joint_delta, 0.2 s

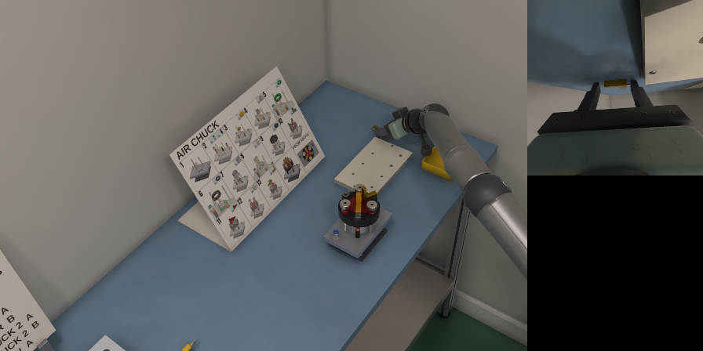R joints 1 72 -41 42 83 38 121, 906 -166 16, 77 6 -64, -8 100 0, 55. Torso joints 436. Base. Camera -197 790 1256, 64 -31 -70, -51 -85 -9

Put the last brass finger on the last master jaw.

R499499500501500499500473 B500500500
